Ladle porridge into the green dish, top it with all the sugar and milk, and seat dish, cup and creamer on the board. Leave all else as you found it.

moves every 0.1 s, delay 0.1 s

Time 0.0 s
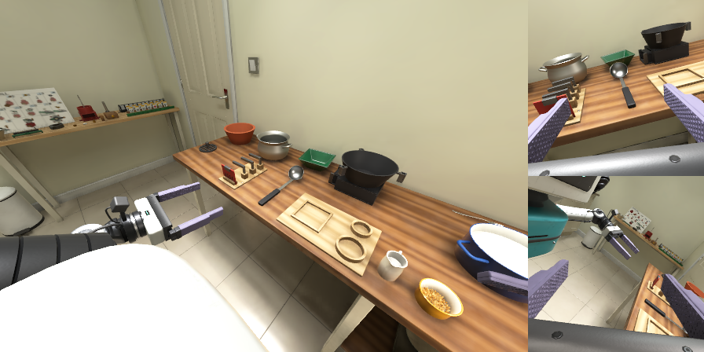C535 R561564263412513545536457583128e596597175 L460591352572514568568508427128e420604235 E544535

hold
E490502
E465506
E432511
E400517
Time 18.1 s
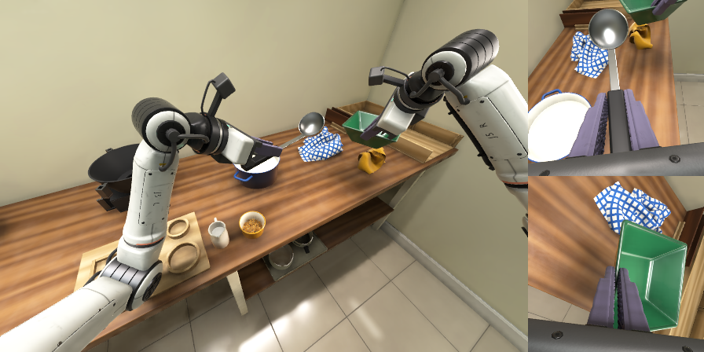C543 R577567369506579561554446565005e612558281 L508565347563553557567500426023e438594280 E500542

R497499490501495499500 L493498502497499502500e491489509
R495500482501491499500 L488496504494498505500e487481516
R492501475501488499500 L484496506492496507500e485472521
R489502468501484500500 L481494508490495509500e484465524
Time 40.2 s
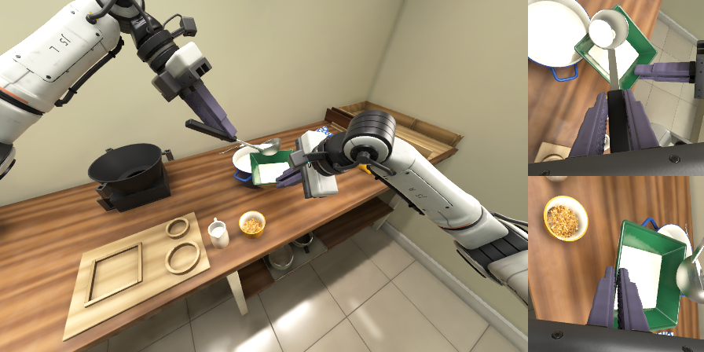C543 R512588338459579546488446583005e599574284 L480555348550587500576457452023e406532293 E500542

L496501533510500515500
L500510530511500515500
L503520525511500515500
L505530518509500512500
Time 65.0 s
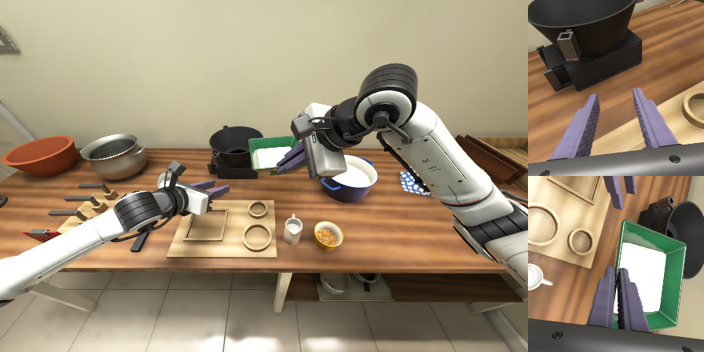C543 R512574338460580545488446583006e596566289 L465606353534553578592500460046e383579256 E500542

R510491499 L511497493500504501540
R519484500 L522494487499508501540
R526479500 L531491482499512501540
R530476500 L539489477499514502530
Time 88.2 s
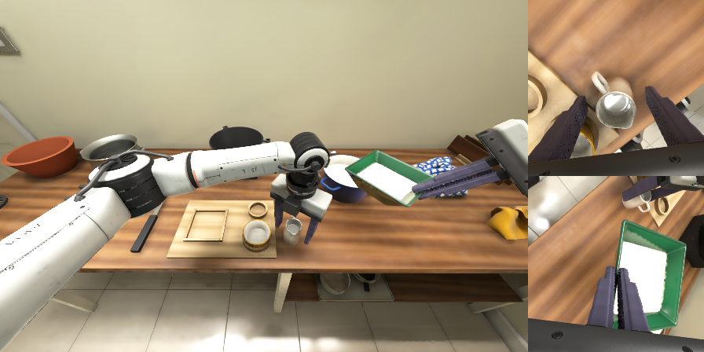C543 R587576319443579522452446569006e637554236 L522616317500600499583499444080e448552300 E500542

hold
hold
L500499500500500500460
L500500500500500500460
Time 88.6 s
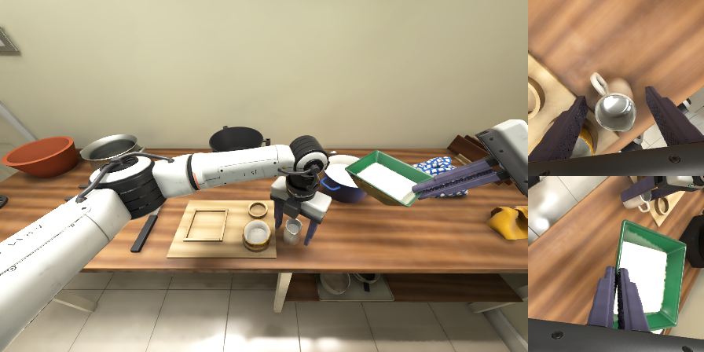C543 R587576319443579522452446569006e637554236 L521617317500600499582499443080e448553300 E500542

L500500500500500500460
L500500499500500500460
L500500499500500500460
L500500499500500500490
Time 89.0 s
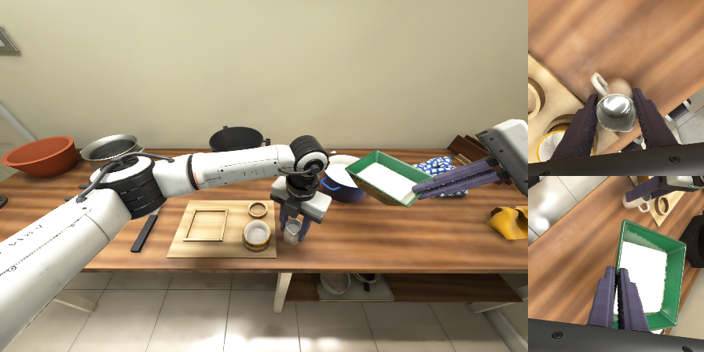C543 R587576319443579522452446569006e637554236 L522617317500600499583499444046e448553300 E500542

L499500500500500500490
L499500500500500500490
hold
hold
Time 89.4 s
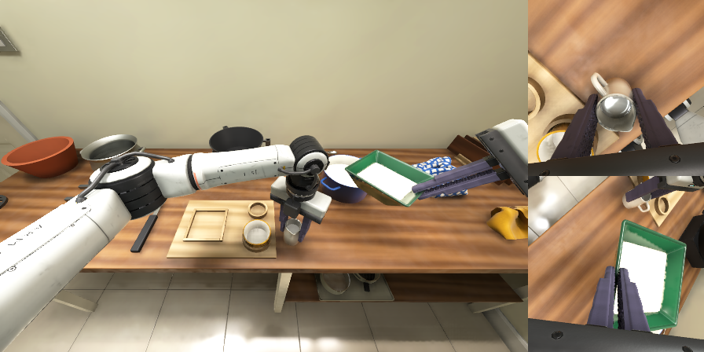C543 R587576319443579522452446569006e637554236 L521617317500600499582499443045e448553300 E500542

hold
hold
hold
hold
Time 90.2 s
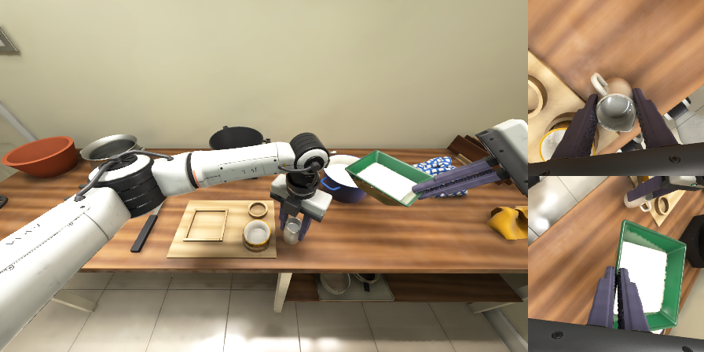C543 R587576319443579522452446569006e637554236 L521615317500600499582500443045e448552300 E500542

L488471500502506499500
L481468500502509498500
L475466501502513498500
L471466501503516498500
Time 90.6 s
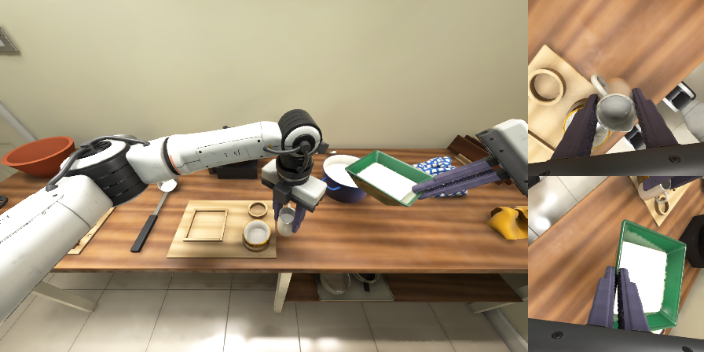C543 R587576319443579522452446569006e637554236 L515603317502600503576500435045e442547301 E500542

L469466500503517498500
L469466500503517498500
L470466501503516498500e465476493
L472466501503516498500e466475491
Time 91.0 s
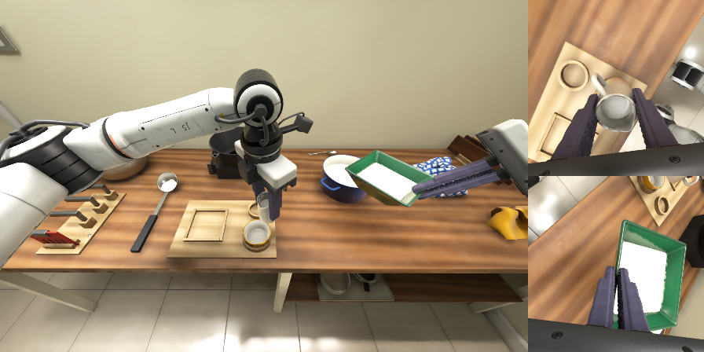C543 R587576319443579522452446569006e637554236 L502588317507600507557501418045e427540300 E500542

R497497501 L476468502503517498500
R493497502 L481470505503517497500
R484498504 L487472508503517497500
R475497506 L493473511503517498500
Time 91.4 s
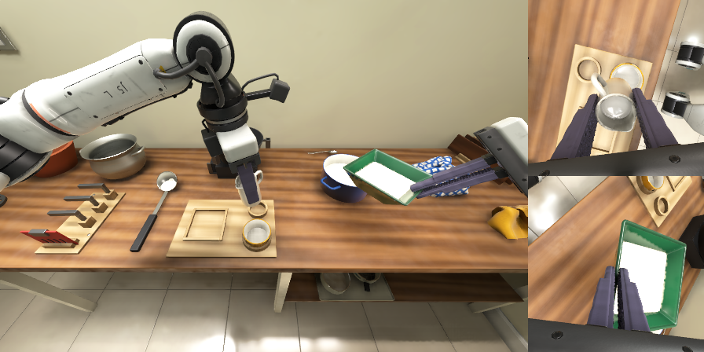C543 R585575319443579522452446569006e637554237 L492573319514599509535504406045e415532297 E500542

R463497507502501502500 L501477514503516498500
R455497508 L508481517503514498500
R450498509 L517487519503512498500
R449498510502500502500 L527492522503510498500
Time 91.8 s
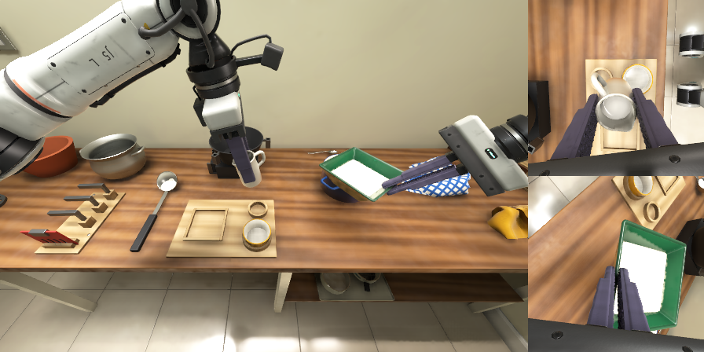C543 R569575322444579523452446570006e634559245 L494564326519598509512507401045e415529297 E500542

R449498510502501503500 L535499525502508498500
R450497510502502503500 L540502526502507499500
R450496510502502502500 L543504526502506499500
R451496510502502502500 L543504526502506498500
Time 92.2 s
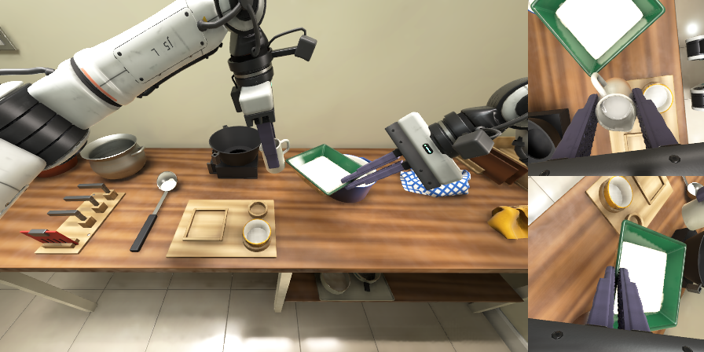C543 R547576326444579524454446571006e626565261 L509564336521597508500509400045e430527300 E500542

R455496510502502503500 L538503524502505498500
R461495509502502503500 L533503520503504498500
R474496506502502502500 L523502514502503499500
R484497504 L514501509
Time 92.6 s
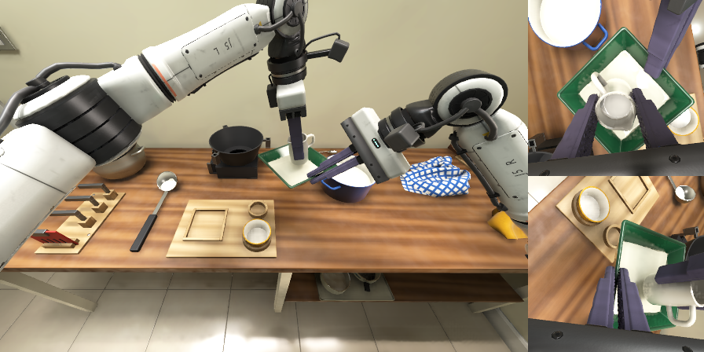C543 R529575330445579526457446572006e615567274 L525566346524597508492510401045e448525300 E500542

R493497502 L507500504
L502499501501500500500
hold
L500499499
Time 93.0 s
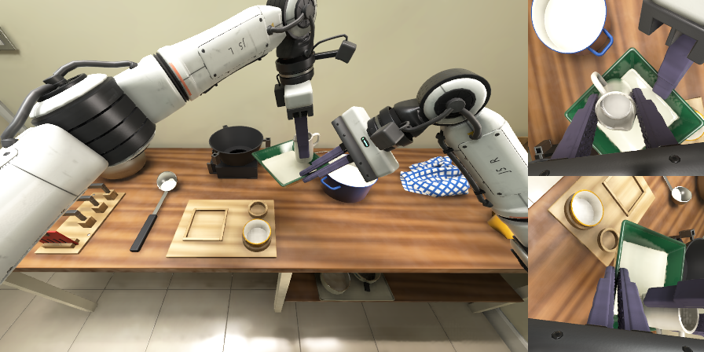C543 R526575331445579527457445572006e612567277 L527566348524597509492511401045e454525299 E500542

hold
hold
R500498499
R501498499
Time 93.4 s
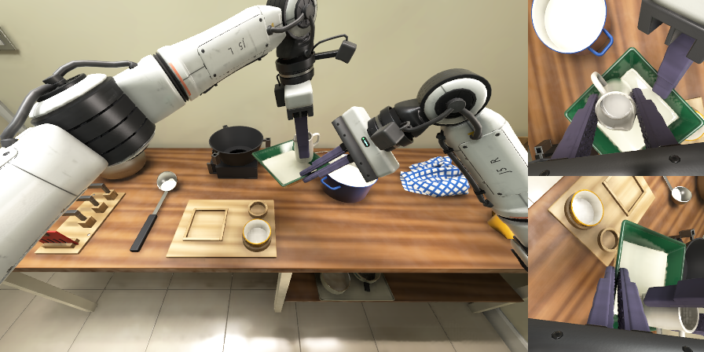C543 R526575331445579527457445572006e612567277 L527566348524597509492511401045e454525299 E500542

hold
hold
hold
hold
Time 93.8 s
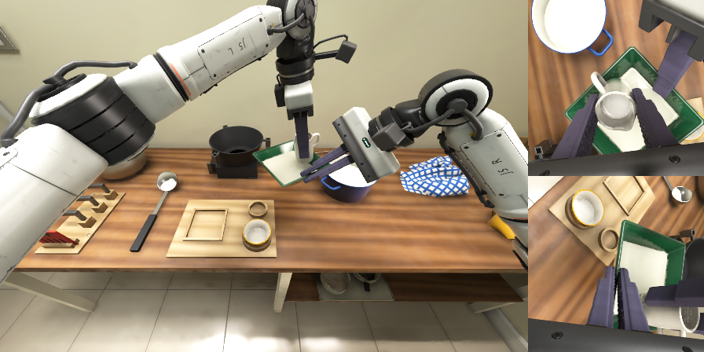C543 R526575330445579527457445572006e612567277 L527566348524597509492511401045e454525299 E500542

hold
hold
hold
hold
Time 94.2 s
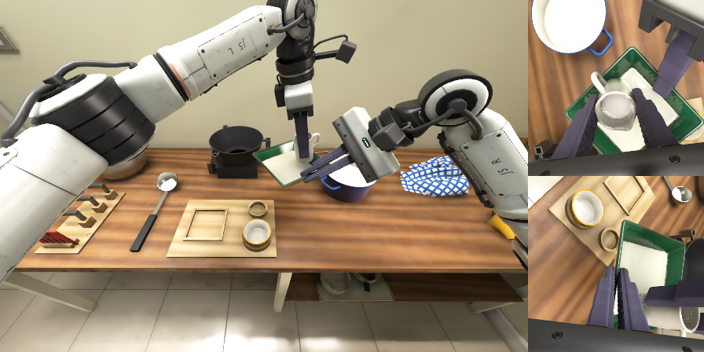C543 R526575330445579527457445572006e612567277 L527566348524597509492511401045e454525299 E500542

hold
hold
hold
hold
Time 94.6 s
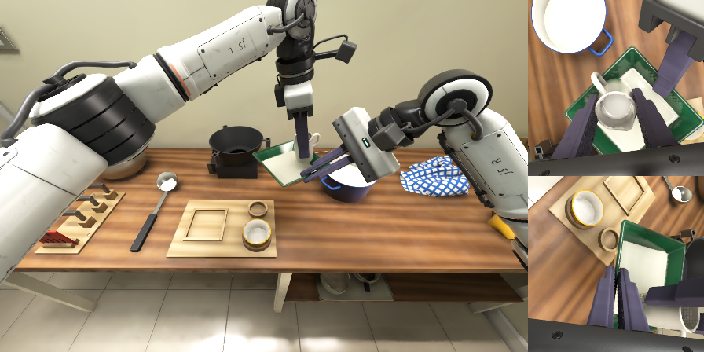C543 R526575330445579527457445572006e612567277 L527566348524597509492511401045e454525299 E500542

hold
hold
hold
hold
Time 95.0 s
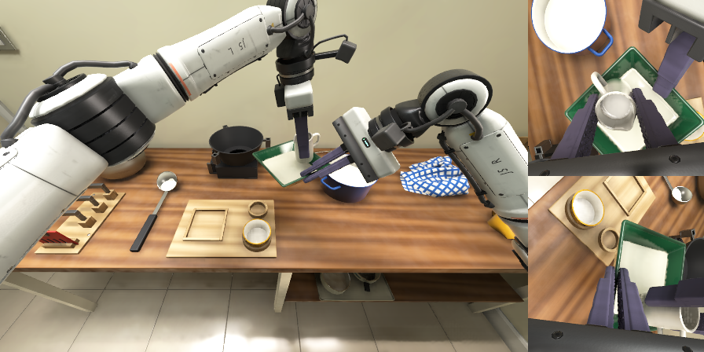C543 R526575330445579527457445572006e612567277 L527566348524597509492511401045e454525299 E500542

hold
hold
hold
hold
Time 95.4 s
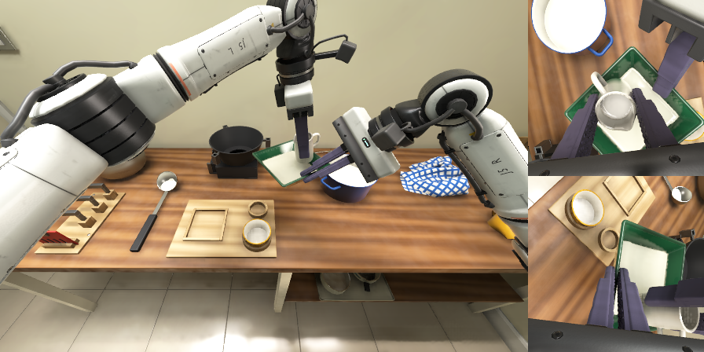C543 R526575330444579527457445572006e612567277 L527566348524597509492511401045e454525299 E500542

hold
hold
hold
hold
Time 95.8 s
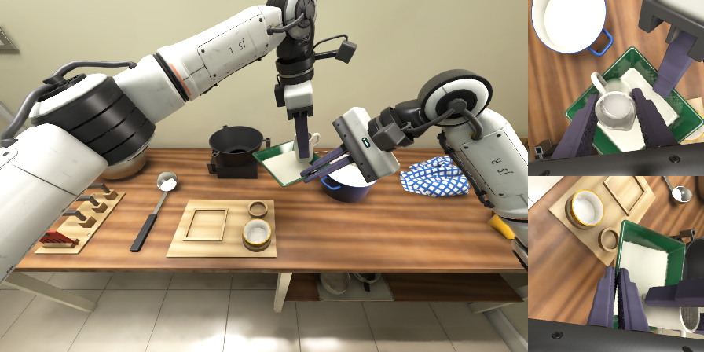C543 R526575330445579527457445572006e612567277 L527566348524597509492511401045e454525299 E500542

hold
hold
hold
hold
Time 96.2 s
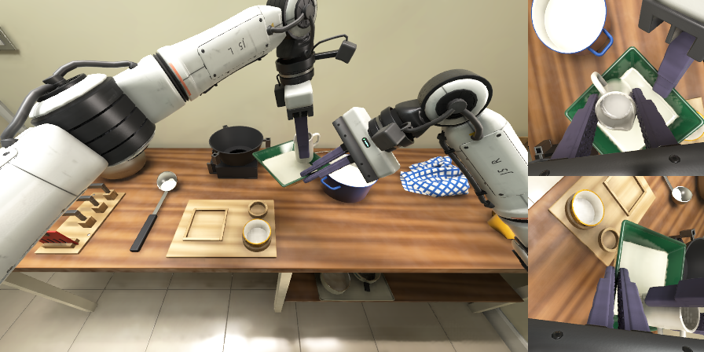C543 R526575330445579527457445572006e612567277 L527566348524597509492511401045e454525299 E500542

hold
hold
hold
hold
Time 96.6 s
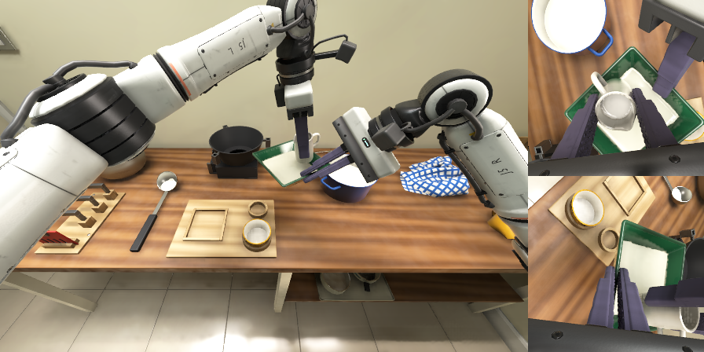C543 R526575330445579527457445572006e612567277 L527566348524597509492511401045e454525299 E500542

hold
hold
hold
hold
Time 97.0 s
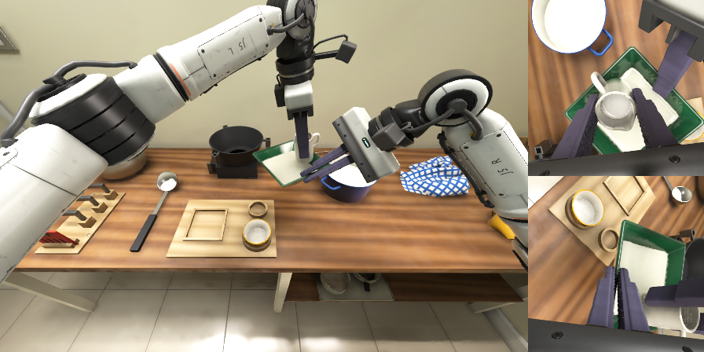C543 R526575330445579527457445572006e612567277 L527566348524597509492511401045e454525299 E500542

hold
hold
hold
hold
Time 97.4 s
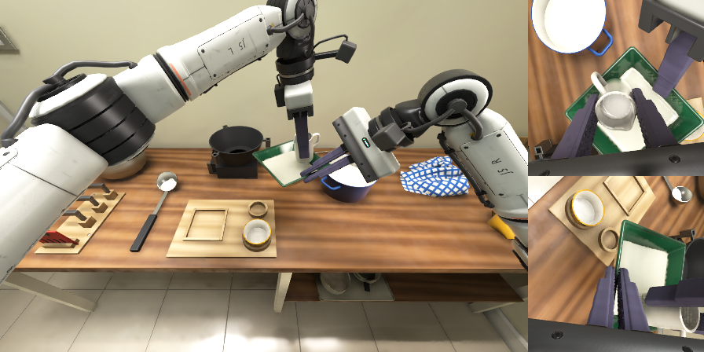C543 R526575330445579527457445572006e612567277 L527566348524597509492511401045e454525299 E500542

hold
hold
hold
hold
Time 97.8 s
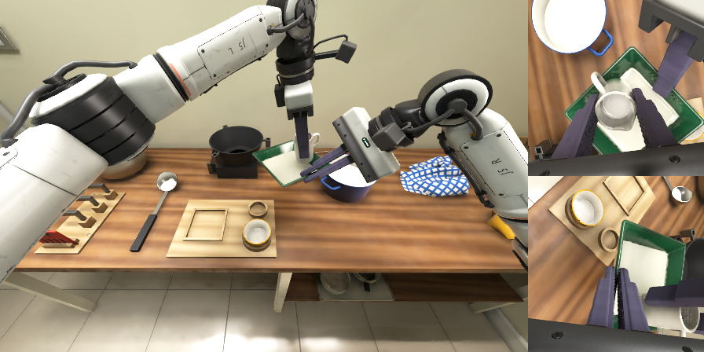C543 R526575330445579527457445572006e612567277 L527566348524597509492511401045e454525299 E500542

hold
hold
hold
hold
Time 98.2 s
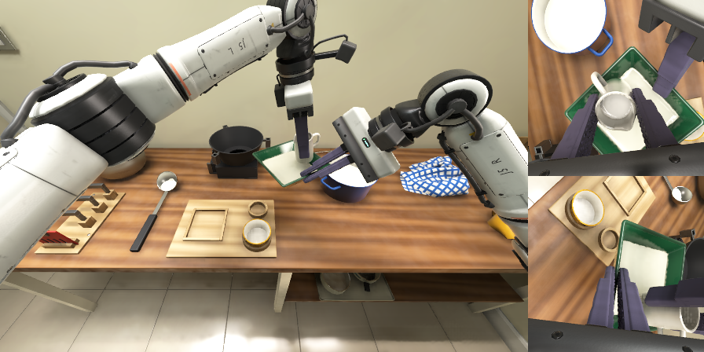C543 R526575330445579527457445572006e612567277 L527566348524597509492511401045e454525299 E500542

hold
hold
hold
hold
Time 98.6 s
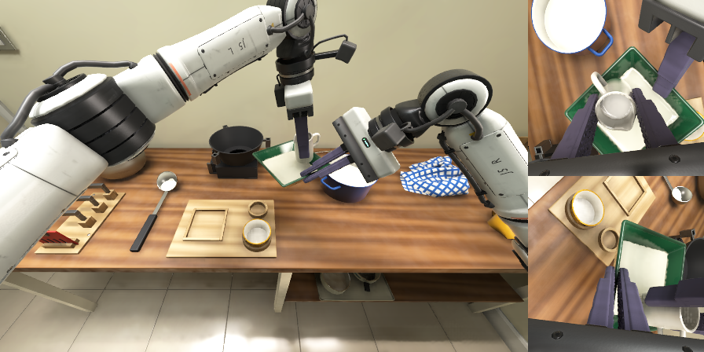C543 R526575330445579527457445572006e612567277 L527566348524597509492511401045e454525299 E500542

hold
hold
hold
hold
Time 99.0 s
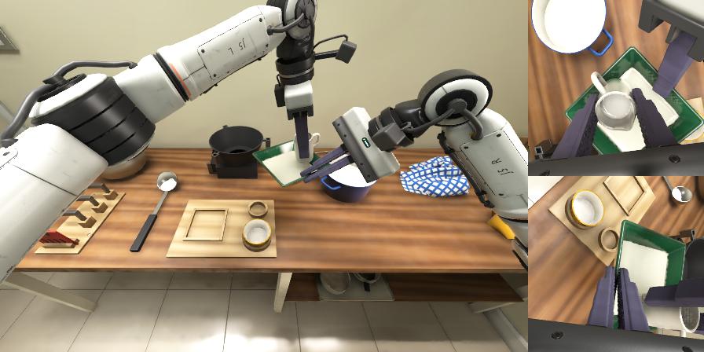C543 R526575330445579527457445572006e612567277 L527566348524597509492511401045e454525299 E500542

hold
L500499500501500498500
L501498500502500496500
L502498501503500492500
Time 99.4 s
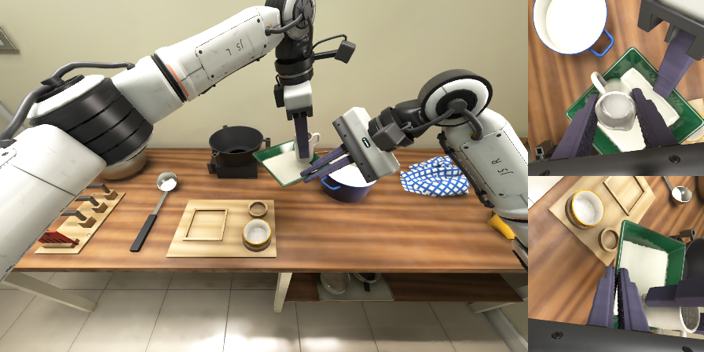C543 R526575330445579527457445572006e612567277 L527566348525596510492512401045e453525300 E500542

L503498501503500489500
L502498501504500487500
L503497500505501485500
L503497500505501485500
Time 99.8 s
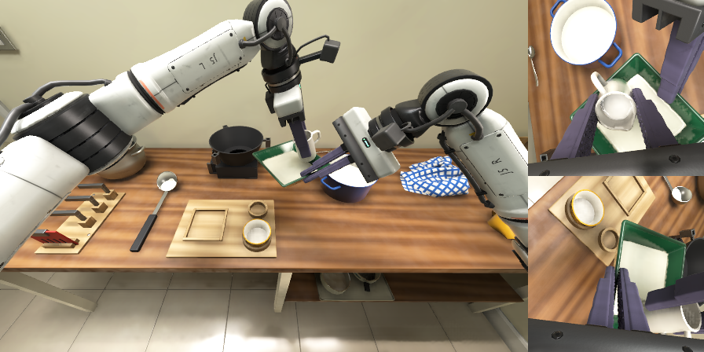C543 R526575330444579527457445572006e612567277 L529565348541590516495520402045e442530301 E500542

L502497501505500485500
L502497500505500485500
L502497500505500485500
L501498500505500486500
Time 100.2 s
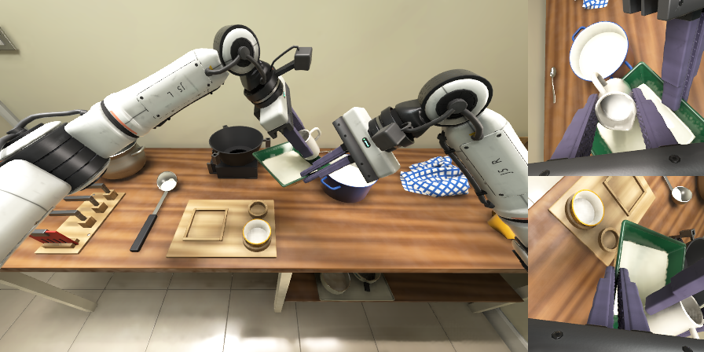C543 R526575330444579527457445572006e612567277 L530564349560577522500528404045e429539301 E500542

L500499500505500486500
L500499499505500486500
L500500499505500486500
L499500499505500486500
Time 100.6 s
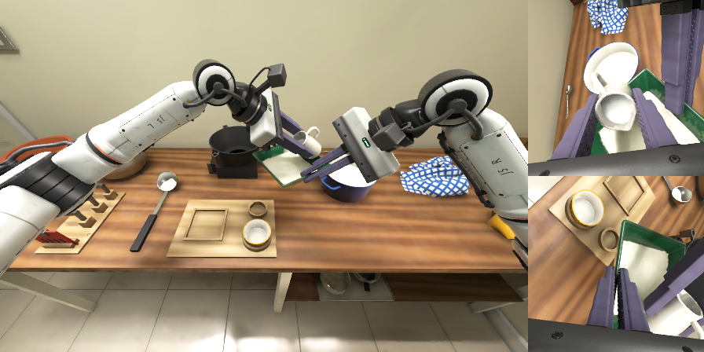C543 R526575330445579527457445572006e612567277 L530564349575560528507535407045e419550298 E500542

L499500499505501487500
L498499499505501487500
L498499499505500486500
L497499498505500486500
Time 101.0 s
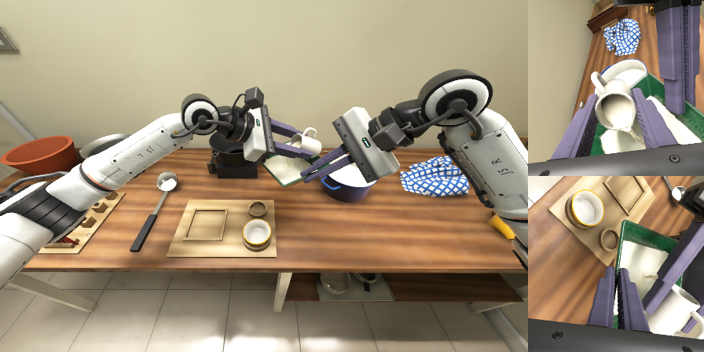C543 R526575330445579527457445572006e612567277 L529564349585542531514540409045e412561293 E500542

L496499498505500486500
L495498497505500486500
L493497497505500486500
L493497496505500486500
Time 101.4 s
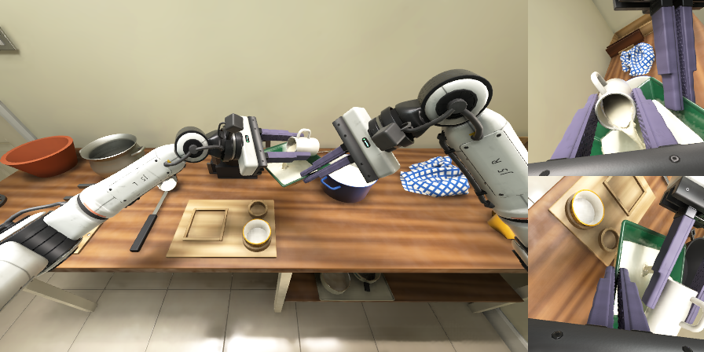C543 R526575330445579527457445572006e612567277 L527564348592521534523543412045e407572286 E500542

L492497497505500486500
L492495496505500485500
L492493496506500485500
L491491496506500484500
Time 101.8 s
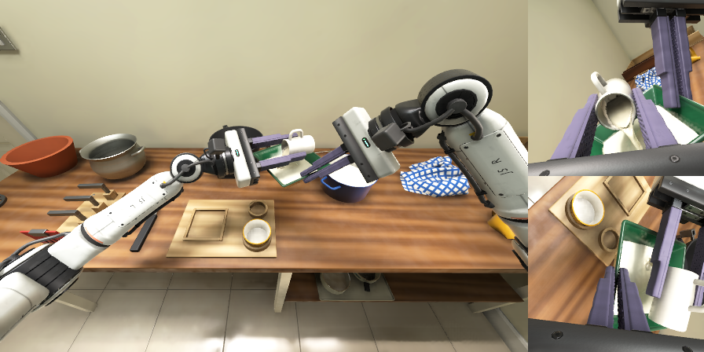C543 R526575330445579527457445572006e612567277 L524562346594498535532543416045e406584277 E500542

L490490496506500484500
L490490496506500485500
L491490496506500486500
L493492497504500490500
